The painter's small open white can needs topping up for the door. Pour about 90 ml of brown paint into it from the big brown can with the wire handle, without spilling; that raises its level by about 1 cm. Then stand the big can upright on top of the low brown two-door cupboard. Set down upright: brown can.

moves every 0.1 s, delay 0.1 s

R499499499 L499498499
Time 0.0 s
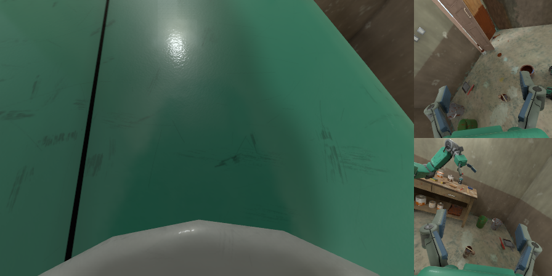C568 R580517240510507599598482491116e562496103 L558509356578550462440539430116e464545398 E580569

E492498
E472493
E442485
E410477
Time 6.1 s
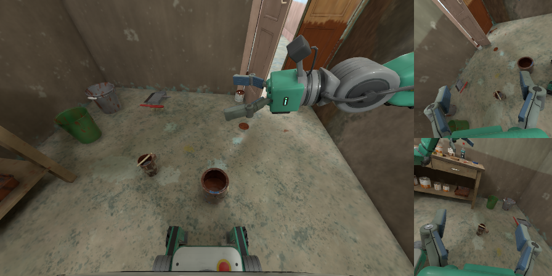C548 R512543325407527525526498597116e639506282 L395514312551550570559539429116e337550227 E500548

R508571529485508486500e484521526
R510577530485510484500e481525527
R513582529486513483500
R517586528488515483500
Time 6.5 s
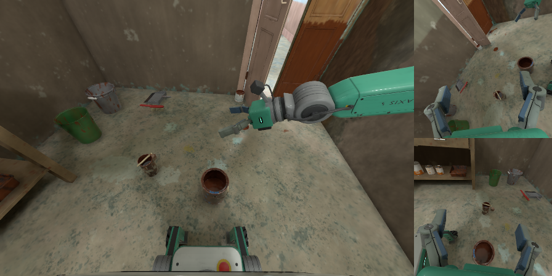C548 R514574337418551526537513592116e632516293 L395514312551550570559539429116e337550227 E500548

R520587526489517483500e478537523
R521587523491519484500e476541521
R521585521495521485500e477546517 Le500501500
R521581517498521487500e476550513
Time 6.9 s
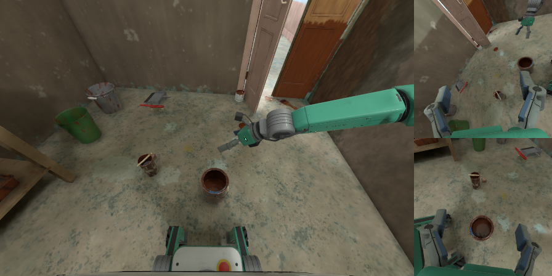C548 R522613348441574532561516577116e623532303 L395514312551550570559539429116e337550227 E500548

R519575513501521489500e476549509
R516569510503521491500e476549505
R513562506505520493500e477548501
R510554503508518496500e478545498
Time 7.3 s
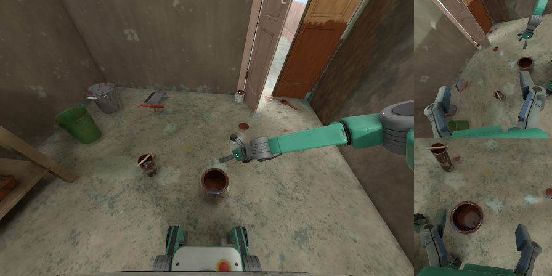C548 R530647355466582546584504555116e613553307 L395514312551550570559539429116e337550227 E500548

R507546500509516498500e479542495
R503539497509514500500e481539492
R500532494510512502500e481536491
R498526493510510503500e483532490
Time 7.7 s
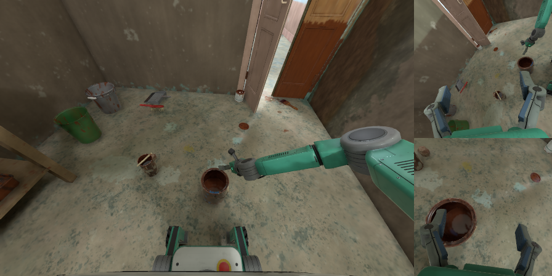C548 R533669355482577561594496533116e604571305 L395514312551550570559539429116e337550227 E500548

R496521492509508504500e485527490
R496515492507506504500e488522491
R496511493506505503500e490517493
R497507495504503503500e492512495
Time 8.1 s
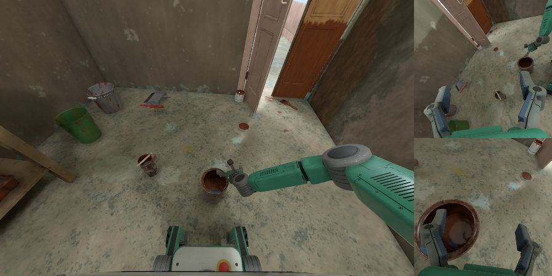C548 R531679352486568572598498520116e598583301 L395514312551550570559539429116e337550227 E500548

R499504497503502502500
hold
hold
R500498500
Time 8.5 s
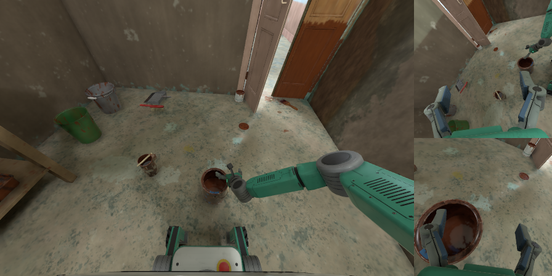C548 R530682351487564576599500517116e596587299 L395514312551550570558539429116e337550227 E500548

hold
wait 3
R500497500
hold
R501498499
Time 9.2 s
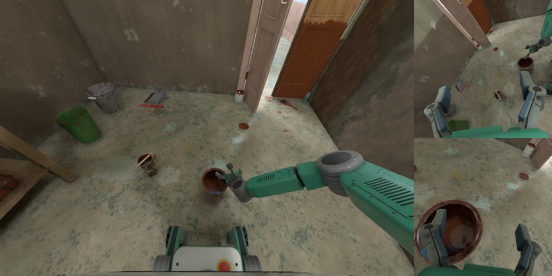C548 R530681351487564576599500517116e596587299 L395514312551550570559539429116e337550227 E500548

hold
hold
R501507501500500500460
R502518502500500500460
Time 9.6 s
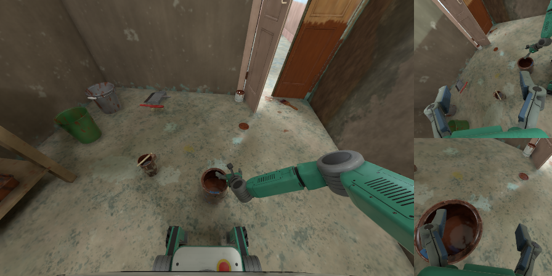C548 R531682351487564576599500517116e597587299 L395514312551550570559539429116e337550227 E500548

R504528502500500500460
R505535502
R503532503
R502526502500500500460
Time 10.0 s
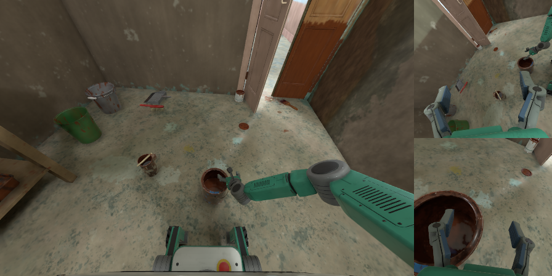C548 R532695352487564576599500517086e591593296 L395514312551550570558539429116e337550227 E500548

R501523502500500500479
R500522502
R500520502
R500516501
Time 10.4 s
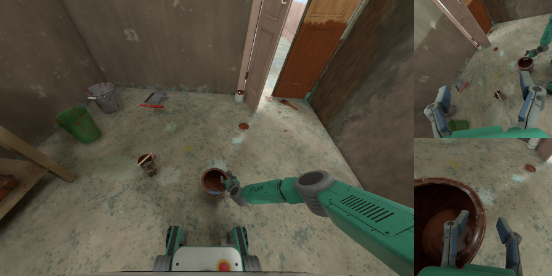C548 R532706354487564576599500517056e583601291 L395514312551550570559539429116e337550227 E500548

R500508500
hold
R501499500
R501499500500500500460
